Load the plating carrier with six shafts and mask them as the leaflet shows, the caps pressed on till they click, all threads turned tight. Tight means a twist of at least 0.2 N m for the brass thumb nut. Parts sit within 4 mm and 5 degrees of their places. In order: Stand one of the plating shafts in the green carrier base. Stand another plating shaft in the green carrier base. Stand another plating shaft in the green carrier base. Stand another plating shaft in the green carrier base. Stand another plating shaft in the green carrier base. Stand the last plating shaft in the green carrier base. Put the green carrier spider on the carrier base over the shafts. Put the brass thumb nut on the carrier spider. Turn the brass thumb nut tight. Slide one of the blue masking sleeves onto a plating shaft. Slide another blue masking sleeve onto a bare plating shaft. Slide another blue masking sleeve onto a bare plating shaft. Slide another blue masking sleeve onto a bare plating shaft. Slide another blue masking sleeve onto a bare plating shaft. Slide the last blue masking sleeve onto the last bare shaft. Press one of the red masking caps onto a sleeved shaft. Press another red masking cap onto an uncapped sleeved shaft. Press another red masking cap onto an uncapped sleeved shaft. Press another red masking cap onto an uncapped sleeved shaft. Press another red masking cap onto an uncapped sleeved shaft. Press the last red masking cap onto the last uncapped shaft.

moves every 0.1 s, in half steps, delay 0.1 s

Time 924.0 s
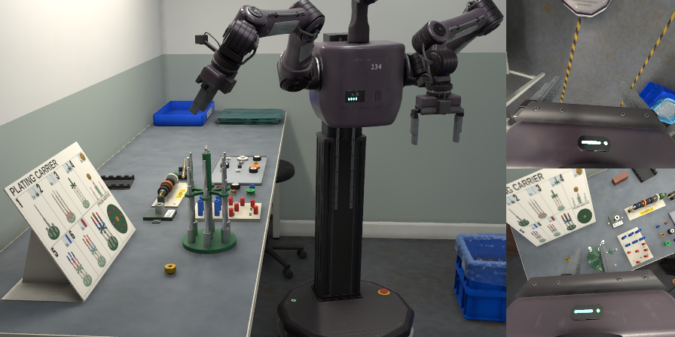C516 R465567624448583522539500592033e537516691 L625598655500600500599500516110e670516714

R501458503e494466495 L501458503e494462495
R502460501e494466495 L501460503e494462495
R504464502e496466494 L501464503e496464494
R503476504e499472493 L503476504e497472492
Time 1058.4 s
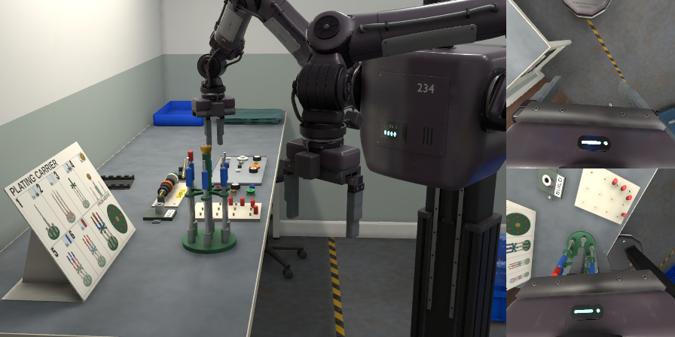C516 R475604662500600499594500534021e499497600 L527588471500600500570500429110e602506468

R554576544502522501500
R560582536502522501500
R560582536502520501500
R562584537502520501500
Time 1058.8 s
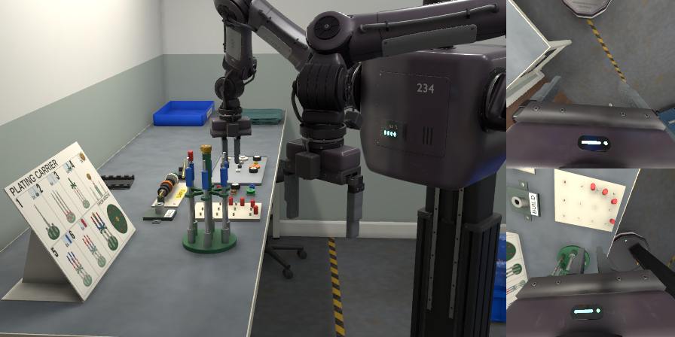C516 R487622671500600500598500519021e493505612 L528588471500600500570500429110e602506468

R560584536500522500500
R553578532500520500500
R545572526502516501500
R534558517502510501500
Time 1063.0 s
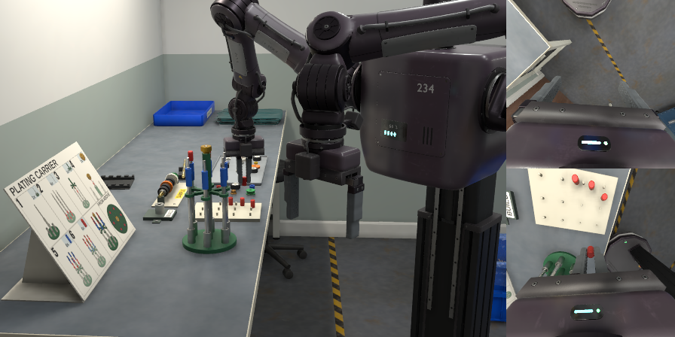C516 R491627665500600501597500524013e494504608 L528588471500600500570500429110e602506468

R464408448497474501500
R464408448500474500500
R464408448500474500500
R462410447500474500500e554466440
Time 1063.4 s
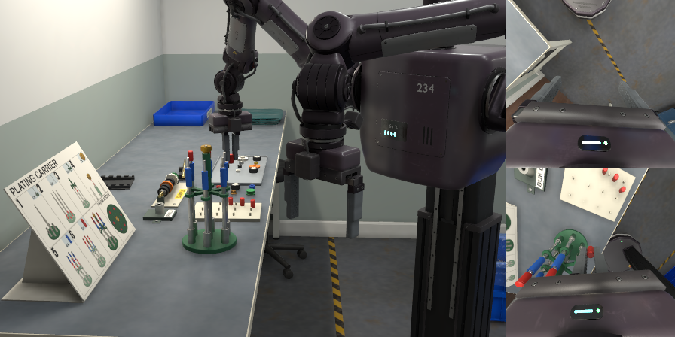C516 R482607654500600501590500543013e503495590 L528588471500600500570500429110e602506468

R462414447500474500500
R461422444498474499500
R457444440498474499500
R451470434500474500500
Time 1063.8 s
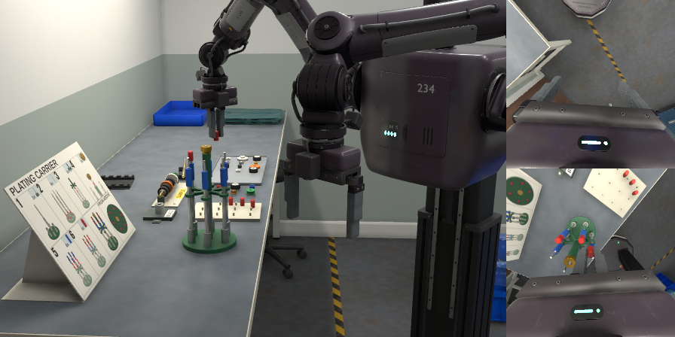C516 R473589641500600500580500560013e513490580 L528588471500600500570500429110e602506468

R450502431499478502500
R453522433499480502500
R464530448499484502500
R477528466499490502500
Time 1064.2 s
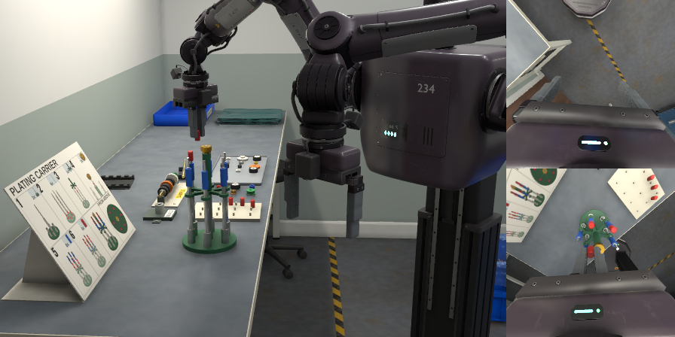C516 R462590627500600500568500573013e513492575 L527588471500600500570500429110e602506468

R492522485500496500500
R502514496500498500500
hold
hold
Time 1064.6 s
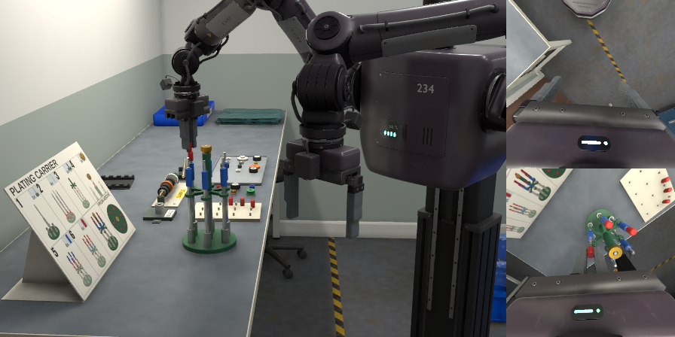C516 R459595624500600500566500575013e511494574 L528588471500600500570500429110e602506468

R502498501
hold
hold
hold
hold
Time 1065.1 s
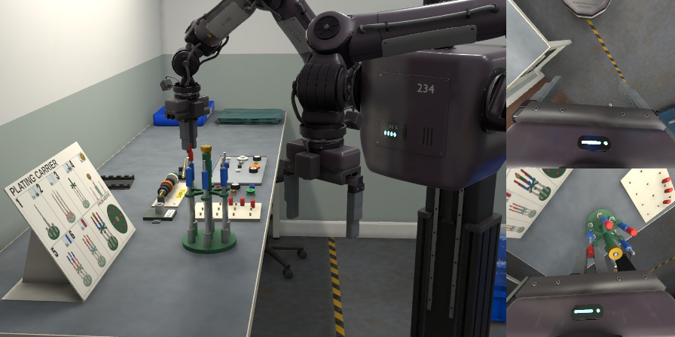C516 R459595624500600500566500575013e511494574 L528588471500600500570500429110e602506468

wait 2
R502500501
R499504502
R497512505
R497518505
R500524504
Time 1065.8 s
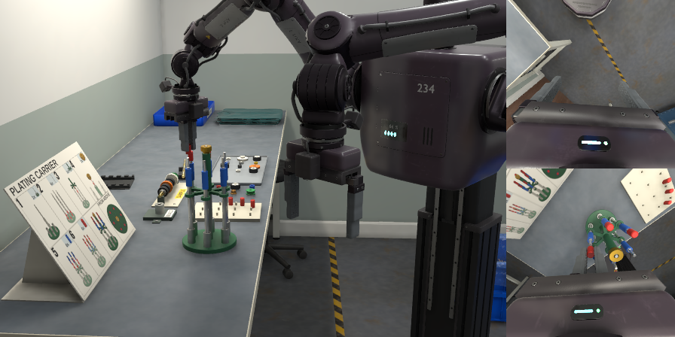C516 R458597624500600500566500575013e508495575 L528588471500600500570500429110e602506468

R501528503
R502530501
R503526499
R504520500
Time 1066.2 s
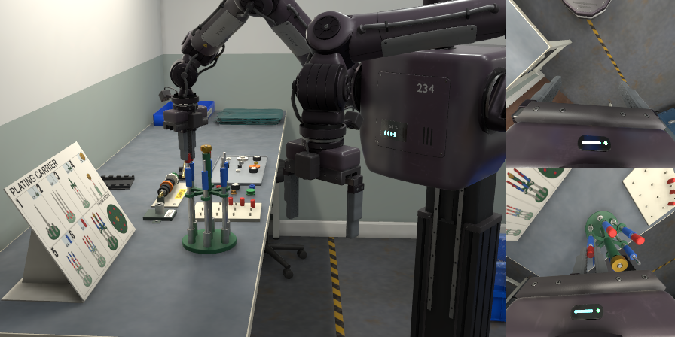C516 R458604625500600500566500575013e505498575 L528588471500600500570500429110e602506468

R504520500e493506505
R504524500
R503526499
R502524501
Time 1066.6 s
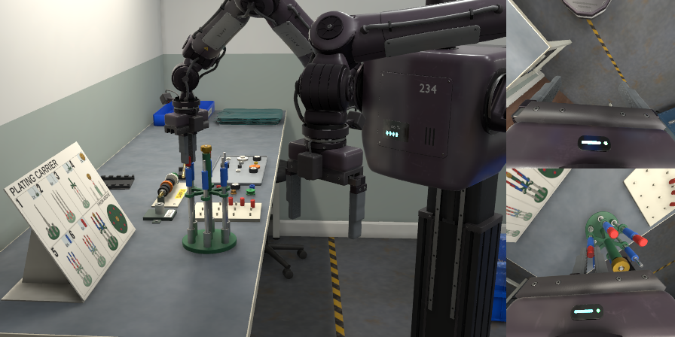C516 R458604625499600501566500576013e505498576 L528588471500600500570500429110e602506468

hold
hold
hold
hold
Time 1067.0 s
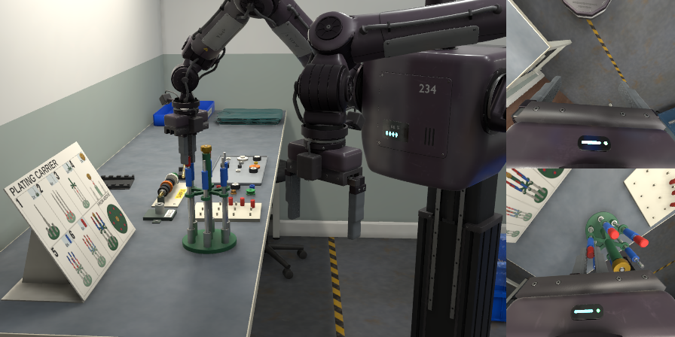C516 R458605625499600501566500576013e505498576 L528588471500600500570500429110e602506468

hold
R504516502
R504512502
R504508500
R504506500
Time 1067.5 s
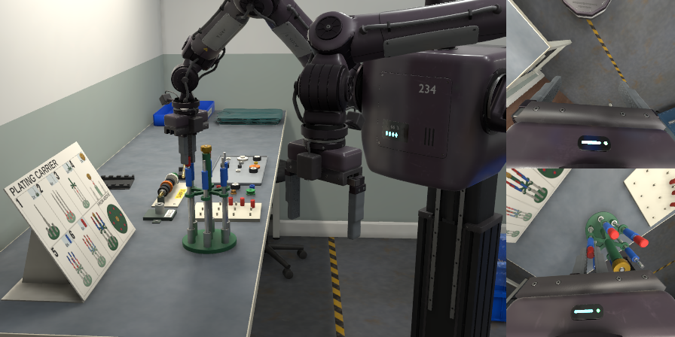C516 R458605625499600501566500575013e505498576 L528588471500600500570500429110e602506468

R504502500
R504498500498500499510
R504498500498500499508
hold
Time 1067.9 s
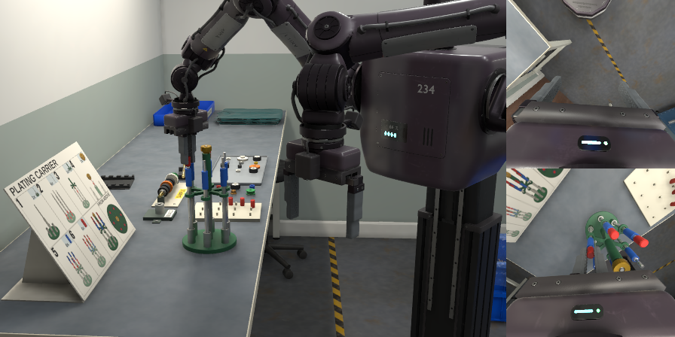C516 R458605625500600500566500575013e505498576 L527588471500600500570500429110e602506468

hold
hold
hold
hold
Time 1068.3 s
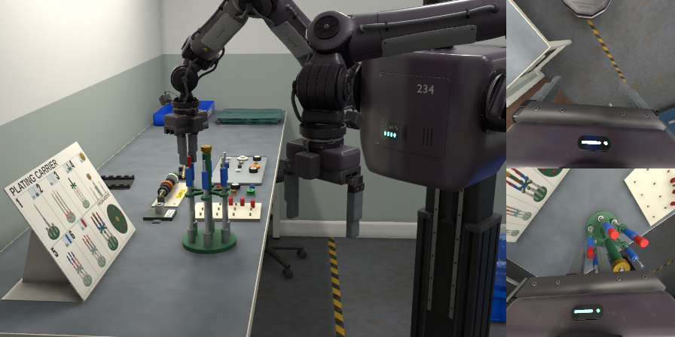C516 R458605625500600500566500575021e505498576 L528588471500600500570500429110e602506468

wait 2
R502486501
R503474504
R506462514502504501500
R509456531502508501500
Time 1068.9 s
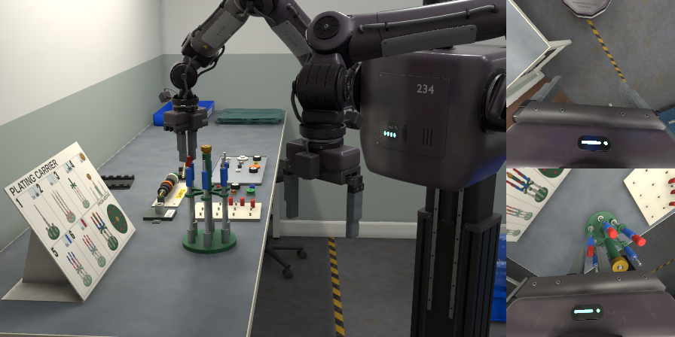C516 R458601625500600500566500575021e507496576 L527588471500600500570500429110e602506468

R511460557500514500500
R514470582498520499500
R521488594500524500500
R527506597500526500500
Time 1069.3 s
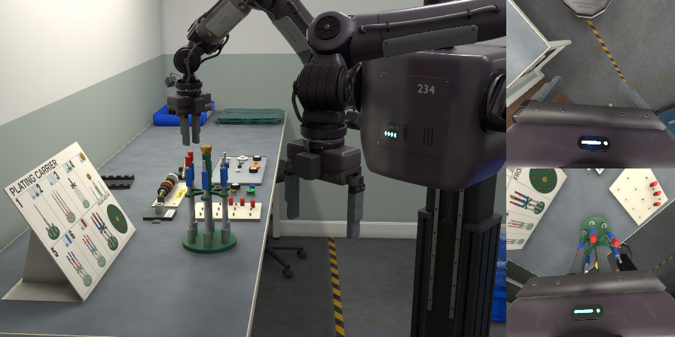C516 R460594640500600500575500566021e506494586 L528588471500600500570500429110e602506468

R536528588500526500500
R546546577502526501500
R555560569502526501500
R556568565500526500500
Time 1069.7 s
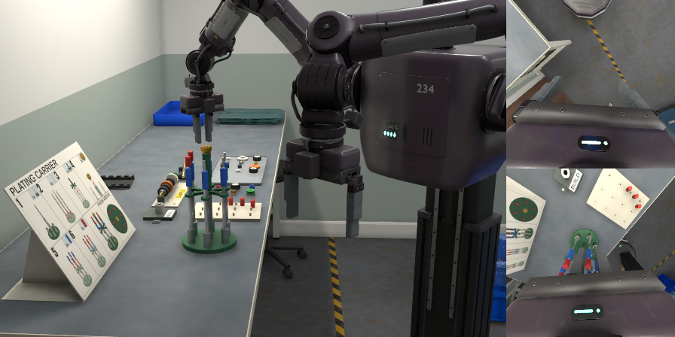C516 R468601658500600500587500550021e499497598 L528588471500600500570500429110e602506468

R557574563500528500500e474528568
R556574565502528501500
R557574563502526501500
R557574563500526500500
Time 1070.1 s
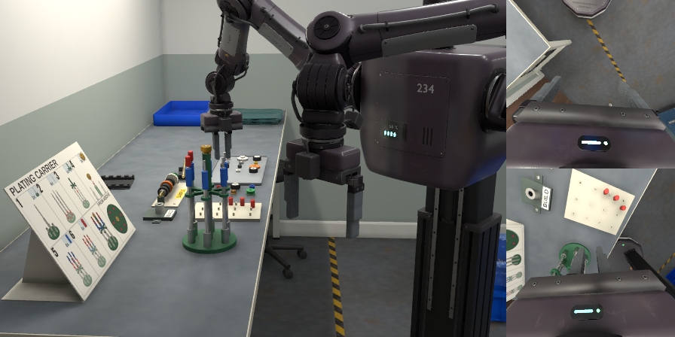C516 R480618673500600500595500531021e494505614 L528588471500600500570500429110e602506468

R557572563500526500500
R556572562502526501500
R551570558502524501500
R545566548500522500500
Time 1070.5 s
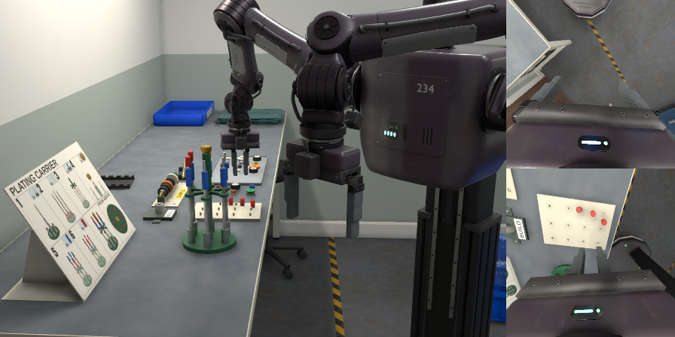C516 R492635687500600500599500511021e493516632 L528588471500600500570500429110e602506468

R534556535500516500500
R522544523502508501500
R512528511502504501500
R504514502
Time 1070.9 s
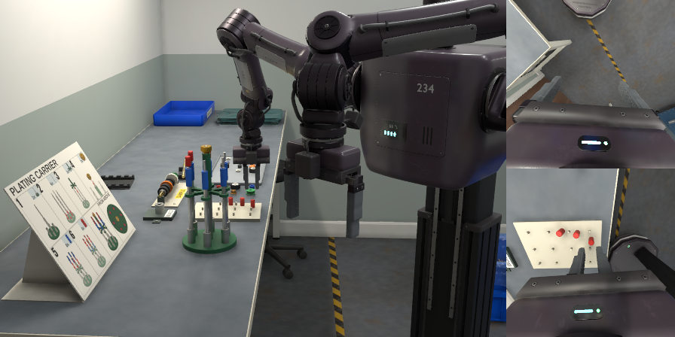C516 R499647694500600500600500501021e493524640 L528588471500600500570500429110e602506468

R501504498
hold
hold
hold
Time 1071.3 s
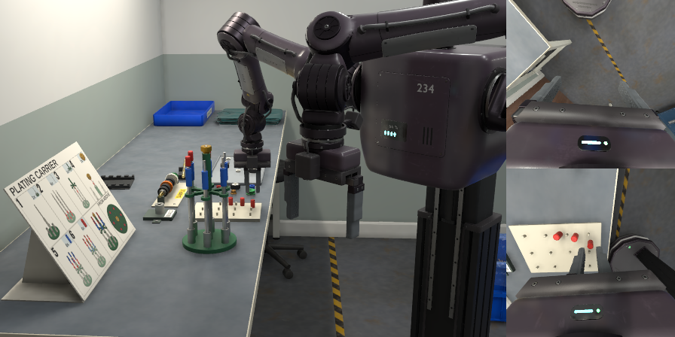C516 R499648694500600500600500501021e493525640 L528588471500600500570500429110e602506468

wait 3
R503504499
R503512499
R503520499
R503528499
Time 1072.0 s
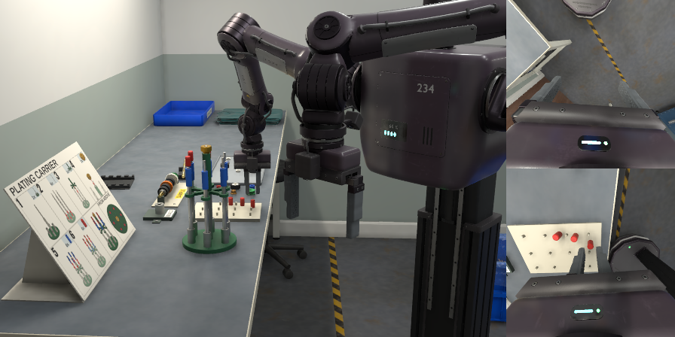C516 R498650693500600500600500501021e493526641 L528588471500600500570500429110e602506468

R501530498
R501530498
R503522499
R503514499
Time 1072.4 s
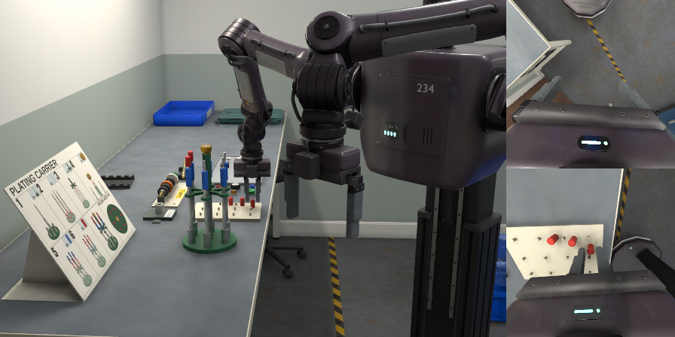C516 R498657693500600500600500501021e494530644 L528588471500600500570500429110e602506468

hold
hold
R502498501500500500479
hold
hold
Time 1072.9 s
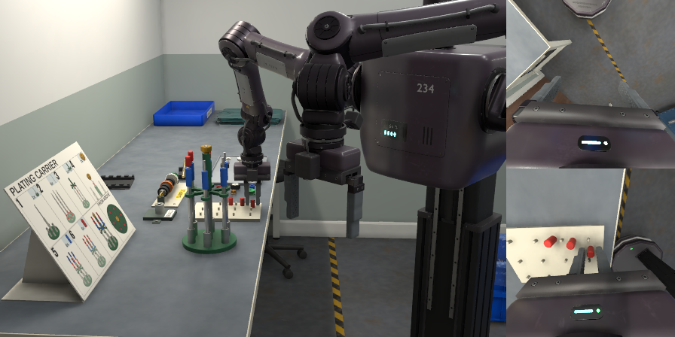C516 R498658693500600500600500501021e494531644 L528588471500600500570500429110e602506468

hold
hold
hold
hold
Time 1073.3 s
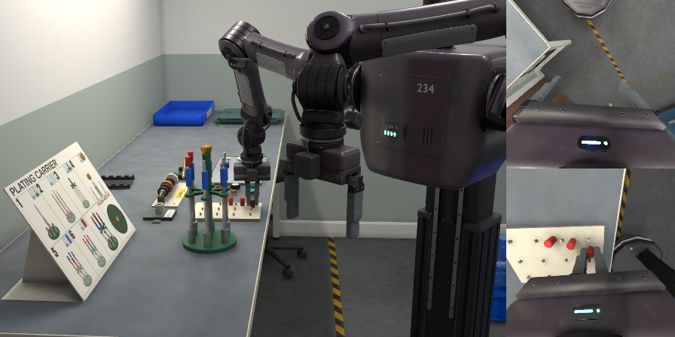C516 R498658693500600500600500501013e494531644 L528588471500600500570500429110e602506468

hold
R503488499
R502474496
R498454486500496500500
R495438470500492500500
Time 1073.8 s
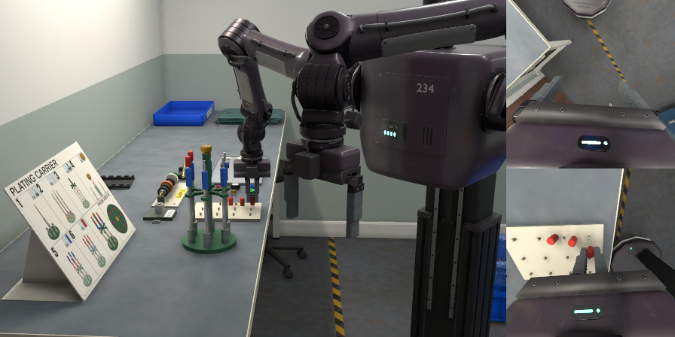C516 R498653692500600500600500502013e493527641 L528588471500600500570500429110e602506468

R489424452500488500500
R486418436500484500500
R480416425499482502500
R479416422497482501500
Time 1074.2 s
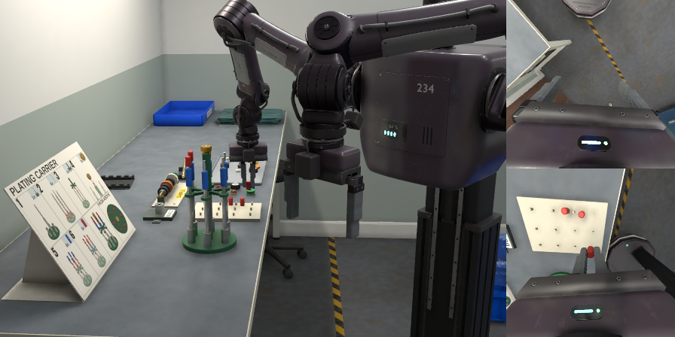C516 R494635679499600501599501513013e492512625 L528588471500600500570500429110e602506468

R479416422498480499500e519434406
R479416422500480500500
R480416420500480500500
R480418420498480499500
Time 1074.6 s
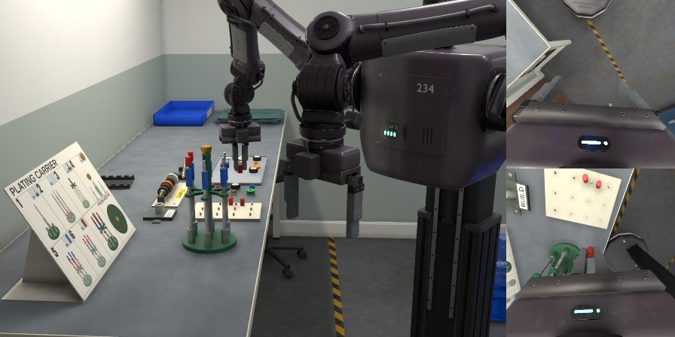C516 R489617661499600501596500528013e498498602 L528588471500600500570500429110e602506468

R479416422498480499500
R479418422498482499500
R481424427498482499500
R482434434500482500500
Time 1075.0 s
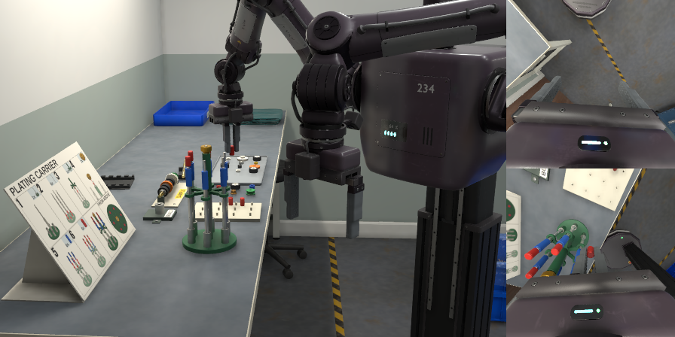C516 R484599644500600500591500542013e510491582 L528588471500600500570500429110e602506468

R487458451500488500500
R492482467497492501500
R497500485
R500508496
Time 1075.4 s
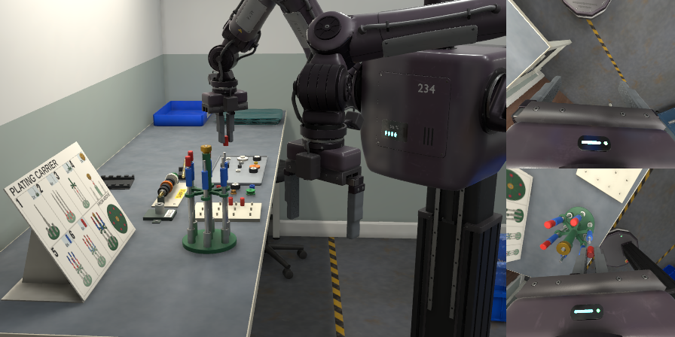C516 R482594636500600500588500548013e516490576 L528588471500600500570500429110e602506468

hold
hold
hold
hold
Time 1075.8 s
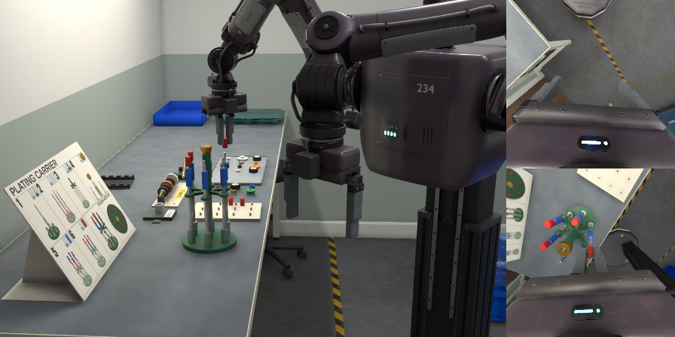C516 R482595636500600500588500548013e516490576 L528588471500600500570500429110e602506468

hold
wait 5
R503502504
R501506507e496500507
R498512508e491502509
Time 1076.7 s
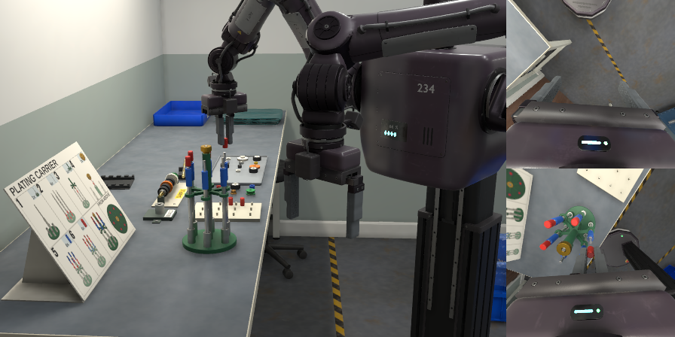C516 R482595636500600500588500548013e515490577 L528588471500600500570500429110e602506468

R499518506e485506508
R500524504e481508506
R503528504e481510506
R502530501e481512506
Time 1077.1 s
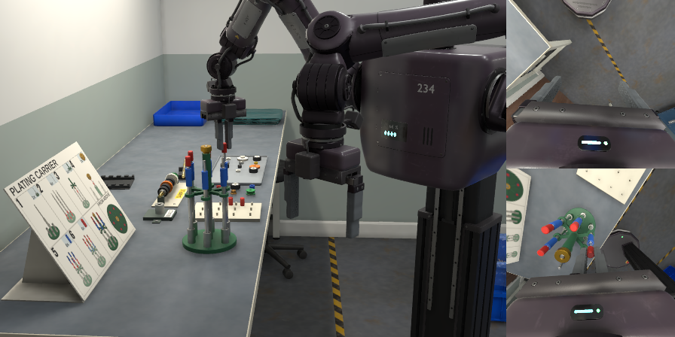C516 R481600637500600500588500548013e511491579 L528588471500600500570500429110e602506468

R503528499e482512504
R504522502e485508503
R504520502
R504524502
